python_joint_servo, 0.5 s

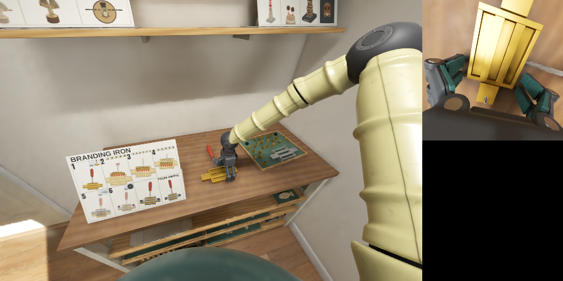R joints 124 14 34 114 -67 -40 -39, 642 -43 17, 0 0 -100, 94 35 0, 106. Torso joints 656. Base. Camera 136 6 664, 77 6 -64, 7 -100 0
arm.servo_j([2.159, 0.253, 0.602, 1.986, -1.169, -0.691, -0.680])
arm.gripper.move(0.106)
torso.move(0.656)
base.move(0.000, 0.000, 0.000)

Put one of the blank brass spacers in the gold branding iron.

arm.servo_j([2.215, 0.289, 0.640, 2.001, -1.116, -0.755, -0.718])
torso.move(0.655)
